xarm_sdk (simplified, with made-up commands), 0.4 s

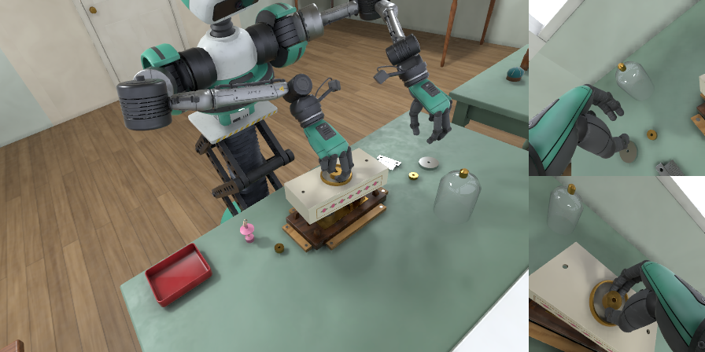R 520 -6 148, 0 -1 -100, 100 1 0, 22, tips 16 28 124, 23 66 125, 6 64 125, -9 41 57, -21 41 52. L 579 255 152, 0 0 -100, -100 -1 0, 30, tips 15 -24 124, 24 -69 125, 6 -69 125, -10 -40 66, -21 -39 60. Base. Camera 966 -426 674, -68 35 -64, 56 81 -16
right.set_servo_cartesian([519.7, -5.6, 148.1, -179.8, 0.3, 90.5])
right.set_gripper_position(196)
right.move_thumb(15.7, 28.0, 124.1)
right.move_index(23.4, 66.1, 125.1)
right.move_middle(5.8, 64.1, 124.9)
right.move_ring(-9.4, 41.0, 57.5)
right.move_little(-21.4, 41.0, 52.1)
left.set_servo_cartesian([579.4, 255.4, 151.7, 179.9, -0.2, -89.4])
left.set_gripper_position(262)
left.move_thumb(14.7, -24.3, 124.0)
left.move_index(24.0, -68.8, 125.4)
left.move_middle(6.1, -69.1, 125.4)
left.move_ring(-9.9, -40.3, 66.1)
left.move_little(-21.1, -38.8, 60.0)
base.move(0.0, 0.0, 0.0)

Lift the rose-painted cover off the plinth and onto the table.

right.set_servo_cartesian([550.7, -6.0, 193.9, -179.8, 0.3, 90.0])
right.set_gripper_position(63)
right.move_thumb(18.2, 54.9, 114.5)
right.move_index(21.5, 52.7, 121.0)
right.move_middle(5.3, 52.0, 119.6)
right.move_ring(-10.0, 41.6, 56.9)
right.move_little(-21.3, 41.5, 51.6)
left.set_servo_cartesian([579.4, 255.6, 152.0, 179.9, -0.2, -89.4])
left.set_gripper_position(265)
left.move_thumb(14.6, -24.5, 124.0)
left.move_index(24.0, -68.7, 125.4)
left.move_middle(6.0, -69.6, 125.4)
left.move_ring(-9.9, -40.4, 65.6)
left.move_little(-20.8, -38.7, 59.9)
base.move(0.0, -0.1, 0.0)
